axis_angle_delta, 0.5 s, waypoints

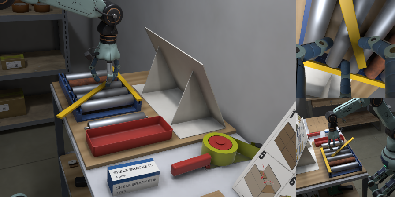R 500 30 115, -4 1 -100, 9 100 0, 46, tips 0 -31 147, 27 16 147, -27 15 146. Base. Camera 182 -938 596, 41 78 -48, 90 -43 7

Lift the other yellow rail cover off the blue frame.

position: 5.4 1.7 0.0; rotation: -0.02 -0.02 -1.00 42.1; gripper: 4.7; thumb: 0.0 0.0 0.0; index: 0.0 0.0 0.0; middle: -0.1 0.0 0.1
base: 0.0 0.0 0.0
